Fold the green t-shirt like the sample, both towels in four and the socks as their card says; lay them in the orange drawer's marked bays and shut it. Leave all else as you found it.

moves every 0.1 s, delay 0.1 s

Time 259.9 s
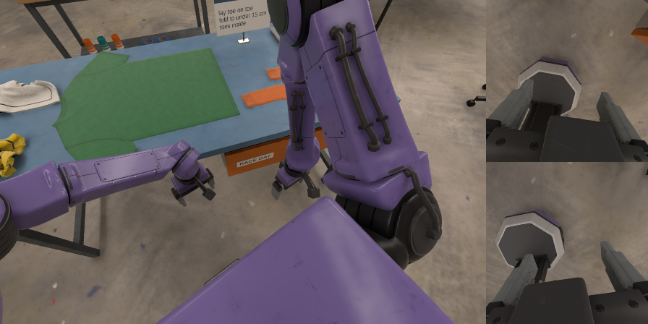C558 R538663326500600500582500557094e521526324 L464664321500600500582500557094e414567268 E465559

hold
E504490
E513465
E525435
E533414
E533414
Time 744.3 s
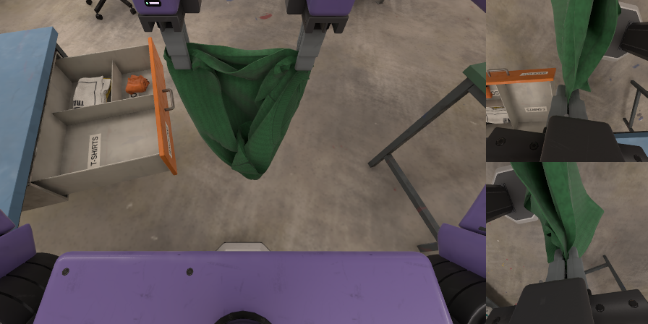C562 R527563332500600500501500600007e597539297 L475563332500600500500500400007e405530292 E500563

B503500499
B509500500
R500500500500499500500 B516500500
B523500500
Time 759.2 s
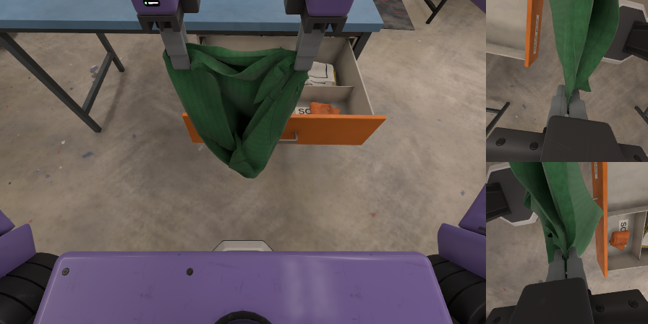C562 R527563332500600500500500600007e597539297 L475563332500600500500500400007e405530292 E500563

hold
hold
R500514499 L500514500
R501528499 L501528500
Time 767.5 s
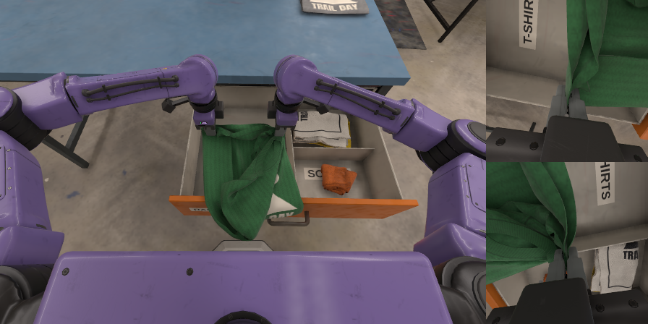C562 R529636347500600505502495600008e601585301 L477636348500600506498506400007e404569305 E500563

R500533525505500500500 L500532526504500503500
R500533527504500500500 L500533527504500504500
R500534527504500500500 L500534527505500504500
R500533527505500500500e486517501 L500533526505500504500e519519506
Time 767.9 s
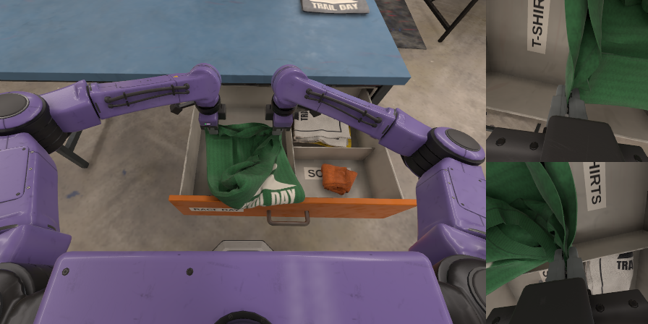C562 R529647356500600510502490599007e597591301 L477647357497600509498509400007e409574308 E500563

R500533526505500500500e485517501 L499533526505500504500e520520505
R500532526505500500500e484516501 L499533526504500504500e522520505
R499532526505500500500e483513502 L500532527505500504500e523518504
R500529525505500500500e483512502 L500529526505500503500
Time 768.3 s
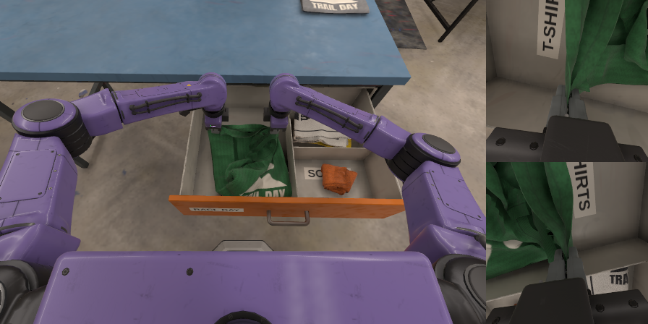C562 R529659365501599514502486599007e591597302 L477659366492599514497514401007e417581310 E500563

R499525525505500500500 L500525524505500503500
R499521524505500501500 L499522524505501502500
R499520524505500501500 L499521523505501503500
R500520524505500500500 L499520524505501502500
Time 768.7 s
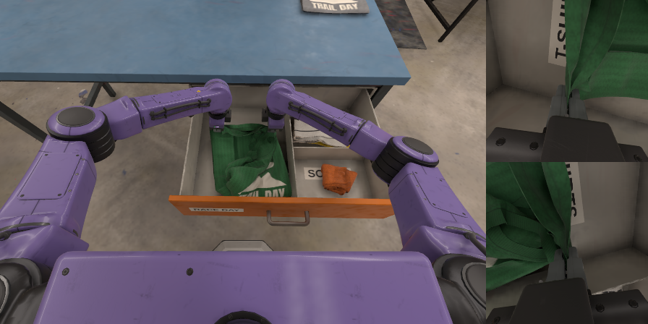C562 R529669374501598519502481598007e585601303 L477669375489598519496519402007e425586311 E500563

R499519522505500500500 L500519522505501502500
R499513516 L500513516504500501500
L500506508503500501500
hold
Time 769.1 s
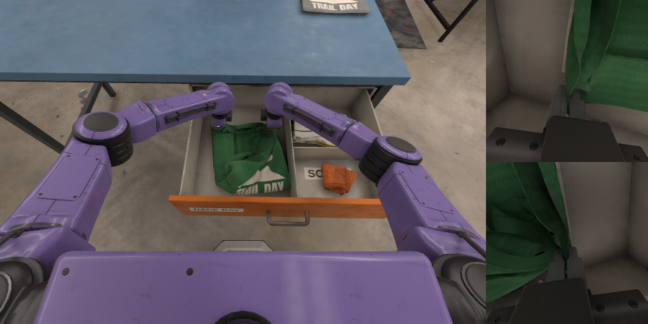C562 R529676381501597524502476597007e579602304 L477676382486596524494523403007e433590311 E500563

R500499500501500500500 L501499500
hold
hold
hold
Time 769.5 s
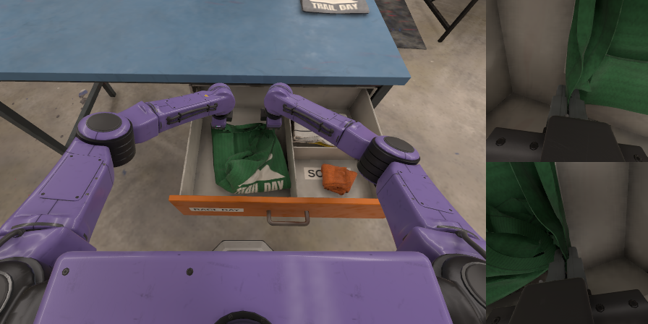C562 R529676382501597525502475597007e579602304 L477676383486596525494525403007e433591311 E500563

R499500500 L500500501
hold
hold
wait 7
R499504504501500500500 L499504504501500500500
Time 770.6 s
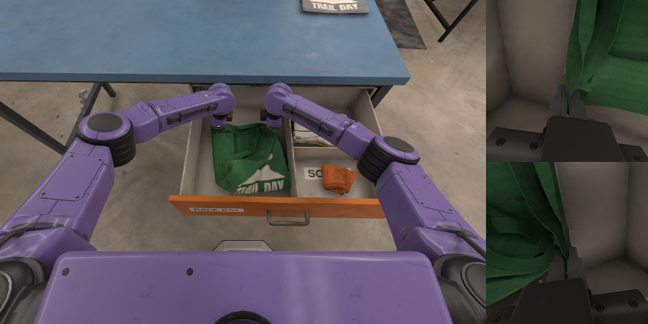C562 R528676382501597525502475597007e578602304 L477676383486596525494525403007e434591311 E500563

R498508508502500500500e490505500 L498508508502500500500
R497511512503500500500e486506500 L498511511502501500500
R498511512503500500500 L497511512503501500500
R497512512503500500500 L498511512
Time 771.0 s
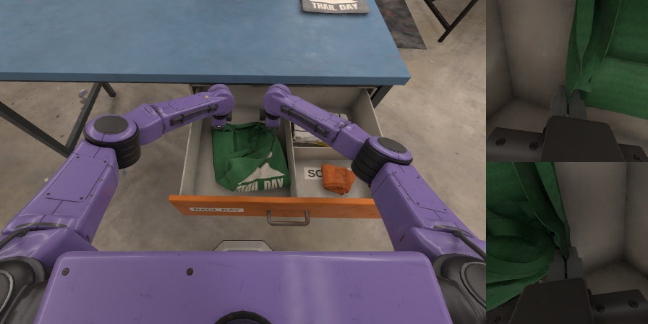C562 R528678385501596527502473596007e576603304 L476679386486595527494526404007e436592311 E500563

R498511511503500500500 L497510512503500500500
R498508508 L499508508
hold
hold
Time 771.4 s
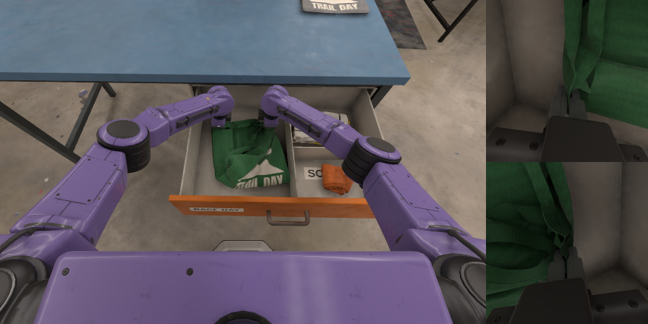C562 R527681388501596529502471596007e571604305 L476682389486595529494529404007e440595310 E500563

L500500501501500500500
hold
hold
hold
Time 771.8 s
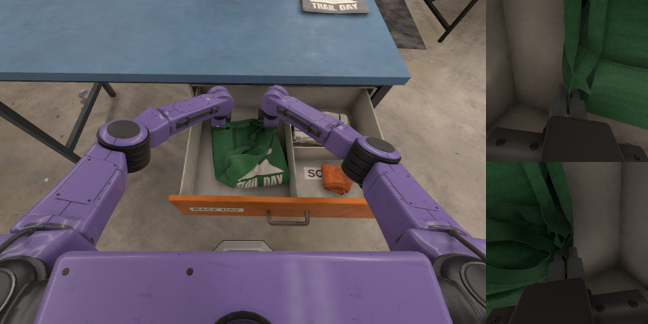C562 R527681389501596530502470595007e570604305 L476682390486594530494529405007e440595310 E500563

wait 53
L500501502
L500500504500500500513
L501500505
R500502500 L500500505500500500514
L501500505
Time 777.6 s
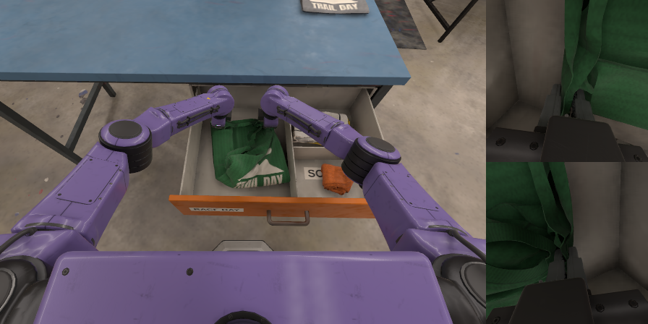C562 R527681389501595530502470595007e570604305 L476682391486594530494529405020e442595310 E500563

R501501500 L500500506
L500500508501500500500
L500500510502500500500
R500502500 L501500511503501500500
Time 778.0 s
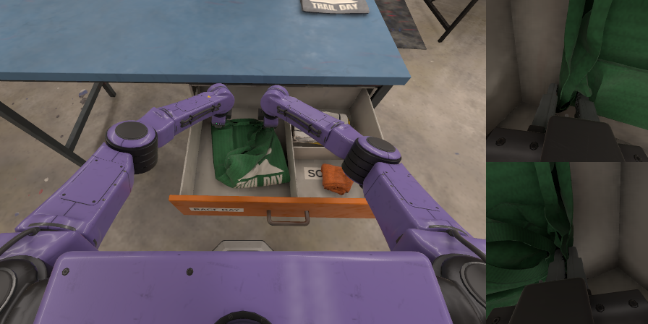C562 R527681389501595530502470595007e571603305 L476682392486594530494530405029e445595310 E500563

L500500512503501500500
L500500513503501500500
L500498512503500500503
L502488505
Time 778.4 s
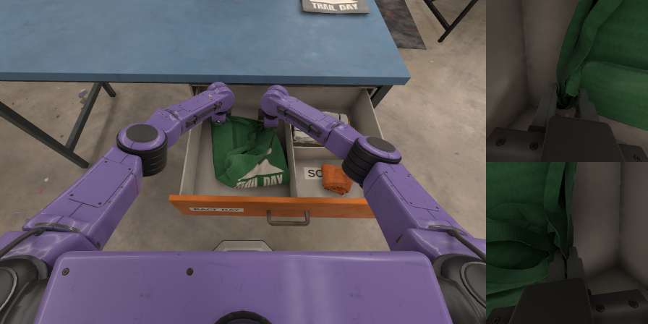C562 R527681389501595530502470595007e571603305 L476681396487593533493533406029e450597309 E500563

L502478497500500500503e469487509
L501470491499500500500
L501468487497500500505
L502468480496499500500
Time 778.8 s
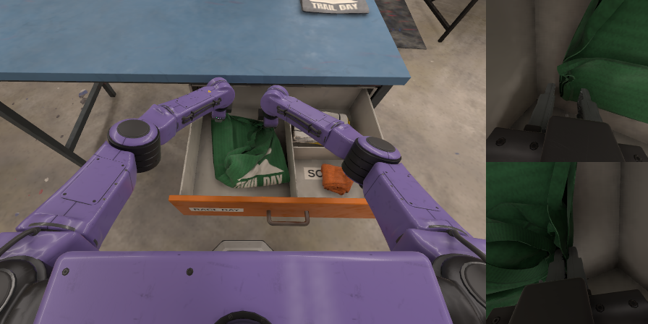C562 R527681388501596530502470595007e570603305 L476676396487593534493534406034e444593310 E500563

L503470471494499499505
L503471464493499498500e461480501
L503472462492499497505e465483499
L504472461492499497500e471484499
